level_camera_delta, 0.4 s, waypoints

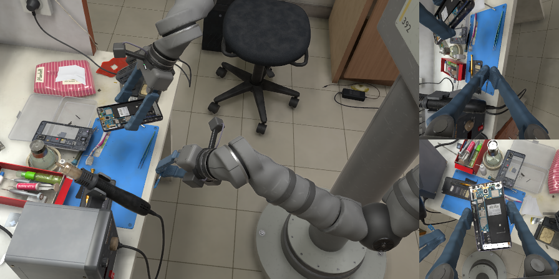R -145 790 656, -48 86 -19, -37 -1 93, 74. L -52 843 530, -60 71 37, 73 67 -13, 0. Camera 961, 5 80 59, 100 -6 0

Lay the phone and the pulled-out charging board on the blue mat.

R483549502499437500491 L498504499499500497500
